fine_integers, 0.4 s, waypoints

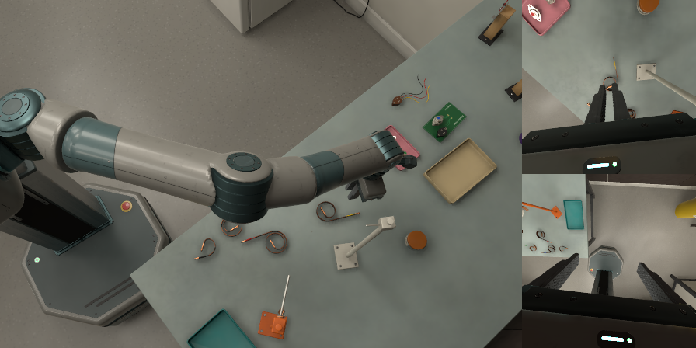R 523 21 621, 0 0 -100, 0 -100 0, 128. L 470 789 166, 1 -6 -100, 93 -37 3, 14. Camera 616 409 1303, -26 17 -95, 55 84 0
52284,2086,62076,31403,-12,-12,12800,46993,78868,16613,25549,17246,-443,1379

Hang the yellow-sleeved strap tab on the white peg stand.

52284,2062,62069,31408,-13,-10,12800,50405,80164,5428,24401,17918,269,1379
